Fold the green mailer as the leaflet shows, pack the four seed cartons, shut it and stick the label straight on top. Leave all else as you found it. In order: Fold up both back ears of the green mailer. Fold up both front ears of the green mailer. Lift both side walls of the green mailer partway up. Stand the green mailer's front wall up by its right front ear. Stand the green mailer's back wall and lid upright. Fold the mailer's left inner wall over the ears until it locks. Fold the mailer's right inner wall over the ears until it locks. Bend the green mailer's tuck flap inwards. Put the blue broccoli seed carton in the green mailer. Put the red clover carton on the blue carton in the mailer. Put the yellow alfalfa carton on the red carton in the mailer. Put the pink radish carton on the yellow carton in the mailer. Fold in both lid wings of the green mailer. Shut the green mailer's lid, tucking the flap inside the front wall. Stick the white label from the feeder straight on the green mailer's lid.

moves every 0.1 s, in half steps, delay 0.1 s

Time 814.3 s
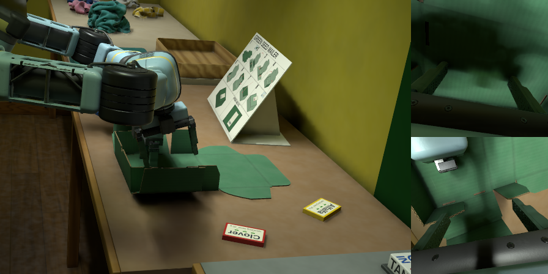C521 R497641579528596508592471526110e475580499 L478665611501600501528500404106e429602670

hold
hold
hold
R514496503499500506500
R527484507497498514500
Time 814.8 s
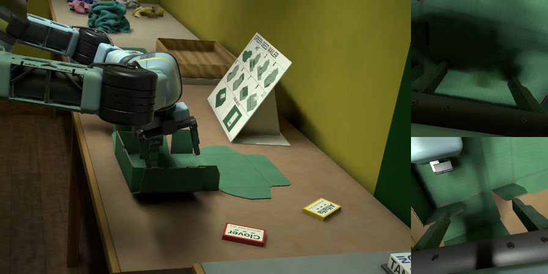C521 R498641579526596507592473527110e475580500 L478665611501600501528500404106e429602670

R553484513495498521500
R570494517492500527500
R571506519492500527500
R566516516492500523500
R553530511494500517500
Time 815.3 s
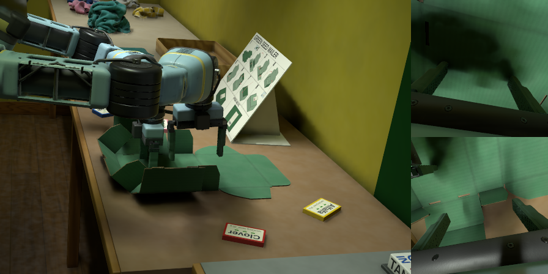C521 R514640583503600501596497529110e476581515 L478665611501600501528500404106e429602670

R528548505498500510500
R504560501499500504500e498524516
R498550500
R496532499500500500500
R489514495
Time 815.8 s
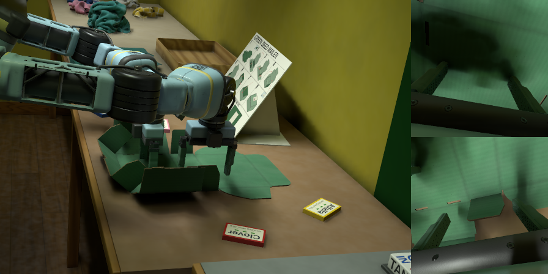C521 R516651584498600500596502529110e475586521 L478665611501600501528500404106e429602670

R481496493
R479482493
R475474492500500502500
R467472492496500507500
R461472491495500513500
